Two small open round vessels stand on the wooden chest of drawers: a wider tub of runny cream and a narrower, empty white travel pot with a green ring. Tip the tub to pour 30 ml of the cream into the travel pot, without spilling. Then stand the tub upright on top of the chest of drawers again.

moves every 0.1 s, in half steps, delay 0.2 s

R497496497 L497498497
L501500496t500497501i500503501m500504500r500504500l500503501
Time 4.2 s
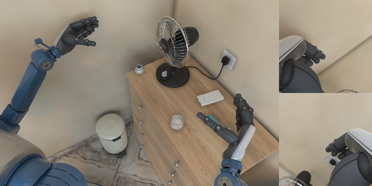C552 R571663359461497592592487538136t521485675i530648677m506649678r482650673l460647646e498720220 L440651463599492506507511401136t521515675i530352677m506351678r482350673l460353646e315734377

L508504488500502503500t500493501i500507501m500507500r500507500l500505503
L521512478502506507500t500490501i500510501m500510500r500510500l500506503
L536518467504508514500t500490500i500510500m500510500r500510500l500506503
L552526455504512517500t500491500i500509500m500510500r500510500l501506503
L564528444504514520500t500490500i500509500m500510500r500510500l500503502
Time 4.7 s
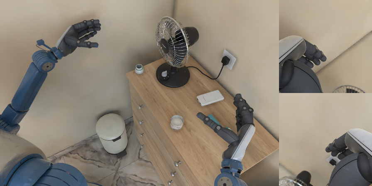C552 R571663359462497592592487538136t521485675i530648677m506649678r482650673l460647646e498720220 L446655458600499501501513401117t522503677i530365678m506364678r482363673l461364652e315734378

L570530439505516522500t500490500i500509500m500510500r500510500l500505502e508480533
L572528437506516524500t500489500i500510500m500511500r500510500l500507503e513474537
L570530439506516524500t500496500i500501500m500501500r500505500l500507502e519474537
L572528437506516524500t500487500i500505500m500503500r500504500l500507501e529474537
L573528439506516524500t500499500i500502500m500503500l500499500e536472538
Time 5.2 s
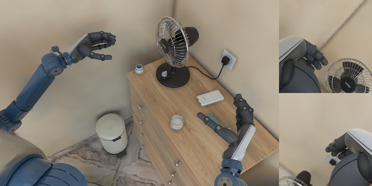C552 R571663359462497592592487538136t521485675i530648677m506649678r482650673l460647646e498720220 L464664443598516489487516402091t522489677i530377678m506377678r482377673l461374655e319729385

L573528439506516524500t499500500i500503500l499497499e541470538
L573526436506516524500t500504500e533454554
L573526436506516524500t500501500l499498499e533444563
R496496499 L573528439506516524500e545448552
L574528437505516525500l499497499e563456538
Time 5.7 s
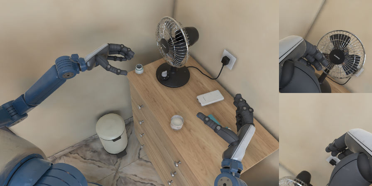C552 R571663359462497592592487538136t521485675i530648677m506649678r482650673l460647646e498720220 L484673425590537477470516406086t521487677i530379678m506380678r482379673l462380657e328720396

L574528437505516525500l499495498e570460528
L574530437506516524500l499495498e574462524
L574532437506516524500e577462518
L573534439506514524500e581460513
L572536437506514524500e580458508
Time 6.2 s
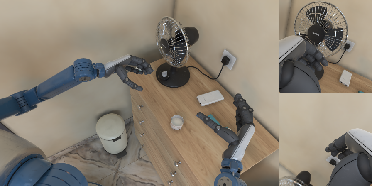C552 R571663359462497592592487538136t521485675i530648677m506649678r482650673l460647646e498720220 L504684408575557467453512413086t521487677i530379678m506380678r482379673l462381657e346711403

L570540439507514522500e579454509
L569544441506516521500e569426530
L566552444505514522500e563398546
L556554456506512521500e557390544
L543554465506512518500e549402531
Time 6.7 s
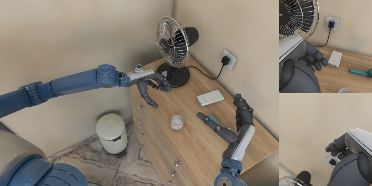C552 R571663359462497592592487538136t521485675i530648677m506649678r482650673l460647646e498720220 L523697392557573461439505421086t521487677i530379678m506380678r482379673l462381657e364694409

L525542480504508514500e538424520
L510528488503504508500e525450511
L501514496502502504500e515474505
hold
hold
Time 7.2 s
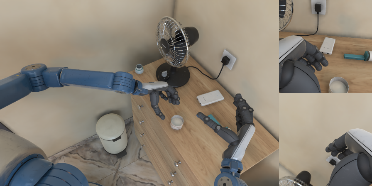C552 R571663359462497592592487538136t521485675i530648677m506649678r482650673l460647646e498720220 L529709387545580460434500425086t521487677i530379678m506380678r482379673l462381657e372677414

hold
hold
hold
L497494497
hold
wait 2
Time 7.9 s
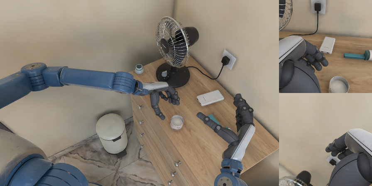C552 R571663359462497592592487538136t521485675i530648677m506649678r482650673l460647646e498720220 L529709387545580460434500425086t521487677i530379678m506380678r482379673l462381657e372677415

L500506497t500498500i500501500m500502500r500502500l499492498e508492499
L507518495t500499500i500499500m500501500l499496498e513484500
L516534493t500494500i500502500m500502500l499499498e522486495
L524550487t500499500m500501500l499498499e530504483
L530558481t500497500i500501500m500502500l499500500
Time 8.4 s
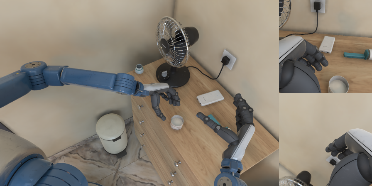C552 R571663359462497592592487538136t521485675i530648677m506649678r482650673l460647646e498720220 L531713386545580460434500425083t521485677i530380678m506381678r482381673l462378655e373674415

L531558476t500499500i500501500r500502500l500503500
L525550477i500504500m500503500r500503500l500505500
L518536481t500497500i500502500m500501500r500503500l500503500
L510522485t500499500m500501500r500501500l500501500
L504510493i500501500r500501500
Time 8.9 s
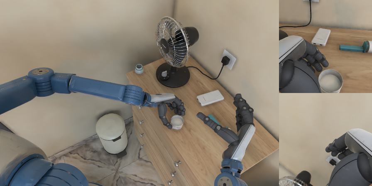C552 R571663359461497592592487538136t521485675i530648677m506649678r482650673l460647646e498720220 L540728381545580459433499426076t522481677i530384678m506384678r482384673l461381655e380681408

L498502496t500501500m500501500
hold
L497498497
hold
Lt500499500i500502500m500502500r500502500l500501500
Lt500495500i500505500m500505500r500505500l500505500
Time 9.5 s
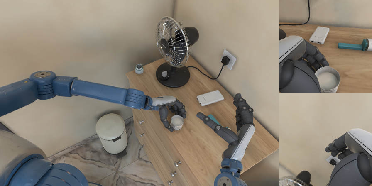C552 R571663359462497592592487538136t521485675i530648677m506649678r482650673l460647646e498720220 L540729380545580460434500425076t521482677i530385678m506385678r482384673l461381655e381682406

Lt500492500i500508500m500508500r500508500l500508500
Lt500490500i500510500m500510500r500510500l500510500
Lt500491500i500506500m500505500r500505500l500504500
Lt500502500i500506500m500501500r500505500l500504500
Lt500498499i500503499m500501499r500505500l500505500
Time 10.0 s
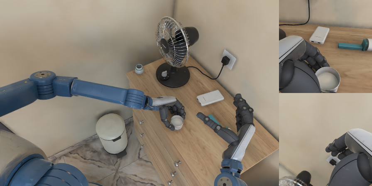C552 R571663359462497592592487538136t521485675i530648677m506649678r482650673l460647646e498720220 L540729380545580460434500425058t522474677i530394679m506394678r483395673l461392655e381683406

Lt500492498i500505499m500503499l500505500
Lt501485498i500505499m500503499
L497492500t501488498e507488501
L496486502t501488499i500508499m500505500r500502500l500502500
L491476508500496500500m500505499
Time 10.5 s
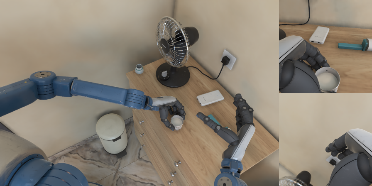C552 R571663359462497592592487538136t521485675i530648677m506649678r482650673l460647646e498720220 L540729380545580460434500425057t521473676i530395678m506394678r483399673l461397655e381682407

L484468515500492500500
L472460536501486498500
L460458553500482500500
L451466566500478500500e467484527
L449474572500478500500e466460537
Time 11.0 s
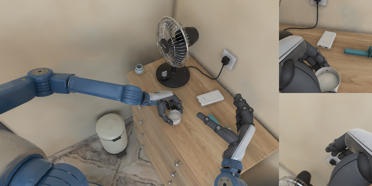C552 R571663359461497592592487538136t521485675i530648677m506649678r482650673l460647646e498720220 L535721388549580465442500419056t521473677i530396678m506395678r483401673l461398655e376680410

L448482574500478500500e465460535
L448484574499478502500e465478526
L446488575499476502500e464496517
L446488575502476501500e466496516
L446490575502478501500e467496514
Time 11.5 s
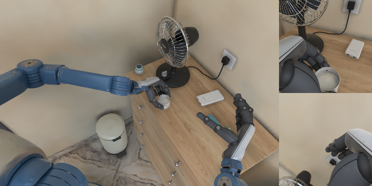C552 R571663359462497592592487538136t521485675i530648677m506649678r482650673l460647646e498720220 L521716411557579478463500407056t521473677i530396678m506395678r483401673l461398655e364675419

L446488575500478500500e468496512
L445490577499480502500e466496513
L448490574499484502500e464492514
L448488577502492504500e464484517
L450486578503498508500e466472518
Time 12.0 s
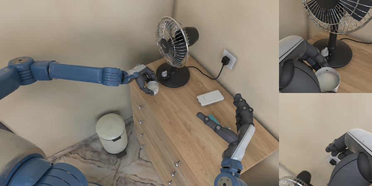C552 R571663359462497592592487538136t521485675i530648677m506649678r482650673l460647646e498720220 L507714432559580488480500402056t521473677i530396678m506395678r483401673l461399655e353674423

L451486576504500517500e482456519
L452486575505500525500e496444517
L452484575507500529500e505442515
L452486575507500529500e511444512
L452488575507500532500e513456506
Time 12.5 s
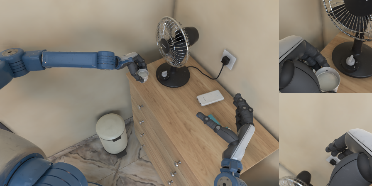C552 R571663359462497592592487538136t521485675i530648677m506649678r482650673l460647646e498720220 L495712451545589491480500402056t521473677i530396678m506395678r483401673l461399655e347662428

L452492575507500529500e521470503
L453498573506498524500
L456506570504498517500t502487498
L466516558503500508500
L478524542
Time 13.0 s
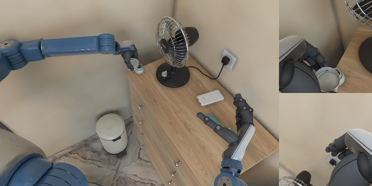C552 R571663359462497592592487538136t521485675i530648677m506649678r482650673l460647646e498720220 L482712471523597495480500402056t522473677i530396678m506395678r483401673l461399655e348654429

L488522524
L495516512
L499506502
hold
hold
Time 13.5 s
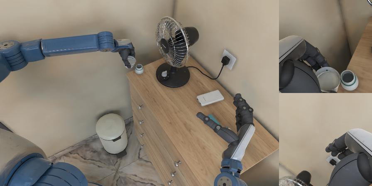C552 R571663359462497592592487538136t521485675i530648677m506649678r482650673l460647646e498720220 L480717478522597495480500402056t522473677i530396678m506395678r483401673l461399655e347657429

hold
hold
hold
hold
hold
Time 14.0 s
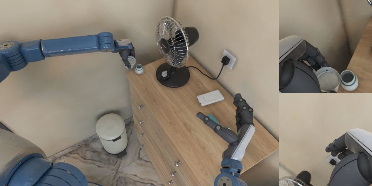C552 R571663359462497592592487538136t521485675i530648677m506649678r482650673l460647646e498720220 L480717478522597496480500402056t522473677i530396678m506395678r483401673l461399655e347657429

hold
hold
hold
hold
hold
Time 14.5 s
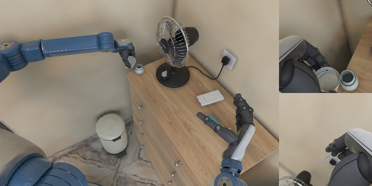C552 R571663359462497592592487538136t521485675i530648677m506649678r482650673l460647646e498720220 L480717478522597496480500402056t522473677i530396678m506395678r483401673l461399655e347657429

hold
L504498501501500508500
L510498503503500515500
L518496500503500521500
L521494494506500524500
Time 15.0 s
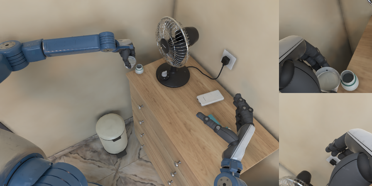C552 R571663359462497592592487538136t521485675i530648677m506649678r482650673l460647646e498720220 L481718479517598496480500402056t522473677i530396678m506395678r483401673l461399655e352655428

L519492493506500524500
L514492493506500521500e565474479
L507494495504500517500
L501498496505500512500t500488498
L498498499505500510500
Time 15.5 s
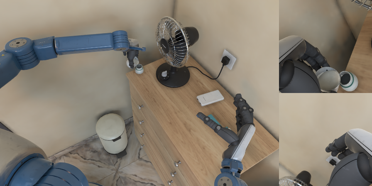C552 R571663359462497592592487538136t521485675i530648677m506649678r482650673l460647646e498720220 L485717478498600500480499402056t522473677i530396678m506395678r483401673l461399655e367649424

L498500499502500507500
L498500499502500507500
L498500496502500507500
L501498496502500507500
L500496497502500507500
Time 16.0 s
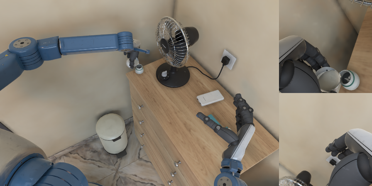C552 R571663359462497592592487538136t521485675i530648677m506649678r482650673l460647646e498720220 L485718478490600502480500402056t522473677i530396678m506395678r483401673l461399655e372648422

L500496497502500507500
L498498499502500507500
L500498497
L500498497502500504500
L498496499502500507500
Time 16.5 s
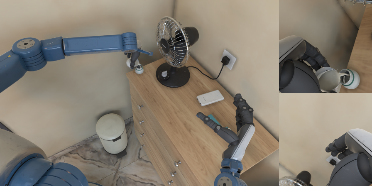C552 R571663359462497592592487538136t521485675i530648677m506649678r482650673l460647646e498720220 L485718478484599503480500402056t522473677i530396678m506395678r483401673l461399655e377647420

L500496497502500507500
L501498496502500507500
L497498497502500507500
L498496496502500507500
L500496497503500505500
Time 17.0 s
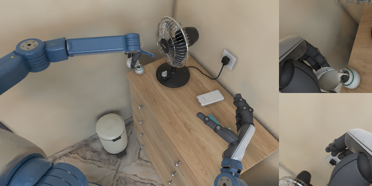C552 R571663359462497592592487538136t521485675i530648677m506649678r482650673l460647646e498720220 L485718478477597504480500402056t522473677i530396678m506395678r483401673l461399655e382647417

L500498497502500504500
L498498499500500506500
L500498497502500507500
L500496497502500507500
L500496497503500505500
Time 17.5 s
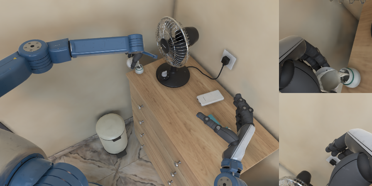C552 R571663359462497592592487538136t521485675i530648677m506649678r482650673l460647646e498720220 L486718478472596506480500402056t522473677i530396678m506395678r483401673l461399655e386646415

L500496497502500504500
L498498496502500504500
L498498499502500504500
L500496497
hold
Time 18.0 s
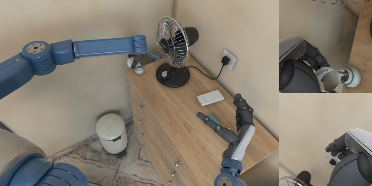C552 R571663359462497592592487538136t521485675i530648677m506649678r482650673l460647646e498720220 L486718478468594507480500402056t522473677i530396678m506395678r483401673l461399655e390646412

hold
L497496497
L497494497500500494500
L496492499496500489500
L492492501496500480500
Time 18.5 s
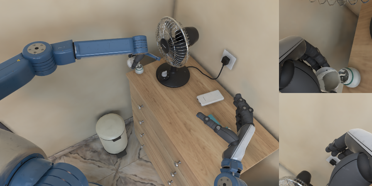C552 R571663359462497592592487538136t521485675i530648677m506649678r482650673l460647646e498720220 L487718478469595507480501402056t522473677i530396678m506395678r483401673l461399655e389646413

L487492502495500475500e452502532
L484490500493500471500
L484486500492500467500
L486484501491500464500
L487482502491500464500
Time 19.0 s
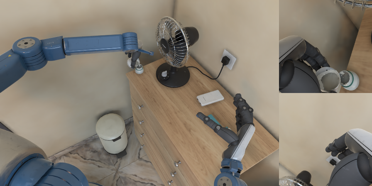C552 R571663359461497592592487538136t521485675i530648677m506649678r482650673l460647646e498720220 L486716478491600503480501402056t522473677i530396678m506395678r483401673l461399655e373647422

L486488501492500467500
L487494500492500469500
L492498501492500475500
L493500499496500483500e478516505
L496498499498500490500
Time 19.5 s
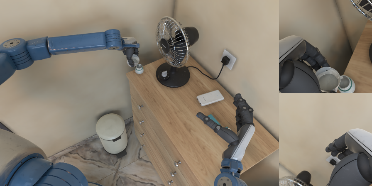C552 R571663359461497592592487538136t521485675i530648677m506649678r482650673l460647646e498720220 L485714478519598496480500402056t522473677i530396678m506395678r483401673l461399655e354654428

hold
hold
hold
hold
hold
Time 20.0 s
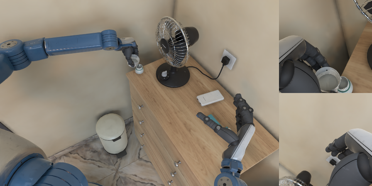C552 R571663359461497592592487538136t521485675i530648677m506649678r482650673l460647646e498720220 L485714478524597495480500402056t522473677i530396678m506395678r483401673l461399655e352655428

L496498499
L496498499
L496498499
hold
hold
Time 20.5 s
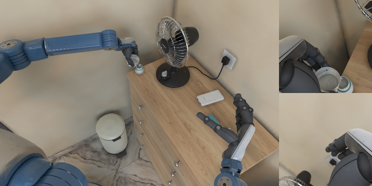C552 R571663359462497592592487538136t521485675i530648677m506649678r482650673l460647646e498720220 L485714478524597495480500402056t522473677i530396678m506395678r483401673l461399655e352655428

L497488495
L499480486
L506472468
L516470450
L527476431498500490500i499507498m501505498e518500497
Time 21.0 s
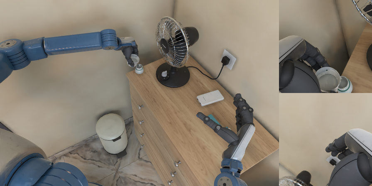C552 R571663359461497592592487538136t521485675i530648677m506649678r482650673l460647646e498720220 L486711474524597495480500402056t522473677i530396678m506395678r483401673l461399655e352654429

L539488417494500482500
L541500414494500476500
L543506413493500471500
L541510414493500468500e498556487
L543514413492500469500e504560483
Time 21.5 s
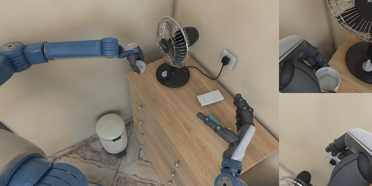C552 R571663359461497592592487538136t521485675i530648677m506649678r482650673l460647646e498720220 L498709452542590492481500402056t522473677i529396678m507395677r483401673l461399655e352660427

L544514411492502472500e513558479
L545514413494502476500e521556476
L548510412497504485500e536538476
L548510412498508493500e548522478
L550510414498516499500e548510481
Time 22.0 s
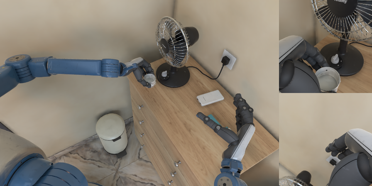C552 R571663359462497592592487538136t521485675i530648677m506649678r482650673l460647646e498720220 L512713429559580487479500402056t522473677i529396678m507395677r483401673l461399655e355674422

L549512415500522500500e545506481
L549508415500526500500e544502482
L547508417500528500500e545502481
L547512417500526500500e547502479
L547512417498526499500e545500478
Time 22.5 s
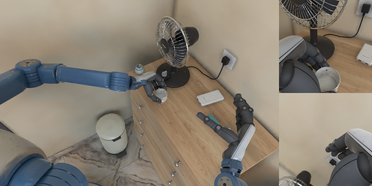C552 R571663359462497592592487538136t521485675i530648677m506649678r482650673l460647646e498720220 L525716406554580475458500409056t522473677i529396678m507395677r483401673l461399655e367675417

L547516417500526497500e548502475
L545520420501526498500
L541532424500524500500
L533540436498522499500
L518538460500516497500
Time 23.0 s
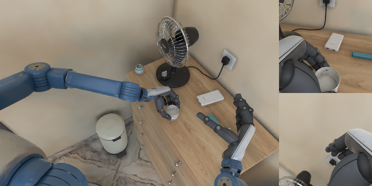C552 R571663359462497592592487538136t521485675i530648677m506649678r482650673l460647646e498720220 L537722386547580464440499420056t522473677i529396678m507395677r483401673l461399655e379676411

L507524482
R496496499 L498514496
L497506497500500500500
hold
L498500499
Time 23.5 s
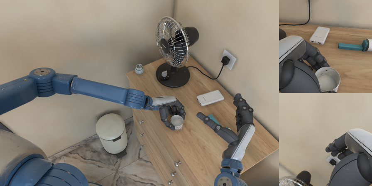C552 R571663359461497592592487538136t521485675i530648677m506649678r482650673l460647646e498720220 L540729380545580460434500425056t522473677i529396678m507395677r483401673l461399655e381679408

hold
hold
L497498497
Lt501491499i500505500m500504500
Lt500497500i500502500m500501500
